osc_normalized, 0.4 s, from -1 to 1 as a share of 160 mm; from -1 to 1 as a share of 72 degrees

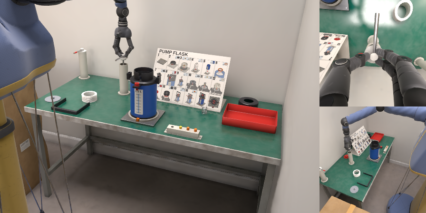R 942 -89 274, 1 0 -100, 0 100 0, 13, tips 0 -18 176, 15 17 178, -15 18 178. Base. Camera -838 -968 846, 85 30 -43, 34 -94 2

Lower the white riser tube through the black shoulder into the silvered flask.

[-0.004, 0.003, 0.589, 0.000, 0.000, 0.000, 1.00, 0.000, 0.000, 0.000, 0.000, 0.000, 0.000, 0.000, 0.000, 0.000, 0.000, 0.000, 0.000]
